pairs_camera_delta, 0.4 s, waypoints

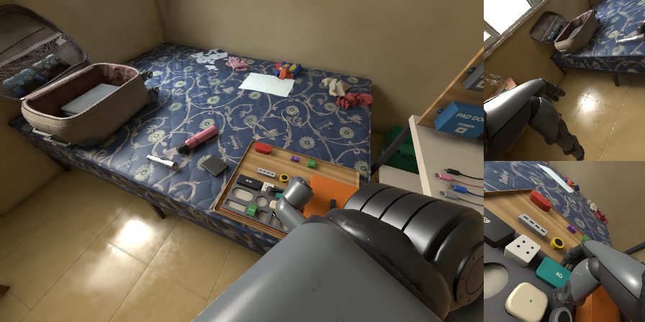R 198 143 773, 1 65 76, 40 -70 59, 44, tips 17 15 124, 26 76 125, 6 76 125, -13 42 57. L -573 295 261, 0 64 76, 62 60 -51, 96, tips 17 13 122, 29 -106 123, 6 -107 125, -18 -107 121. Base. Head -38 50. Camera 723, 0 -64 -76

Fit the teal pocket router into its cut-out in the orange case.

R: position x=+0 y=-3 z=-4 grip=+9 thumb thumb_x=+0 thumb_y=-4 thumb_z=+0 index index_x=+0 index_y=+6 index_z=+0 middle middle_x=+0 middle_y=+4 middle_z=+0 ring ring_x=+0 ring_y=-1 ring_z=+4 | L: position x=+0 y=+0 z=+0 | head pan=+0.1 tilt=+0.0
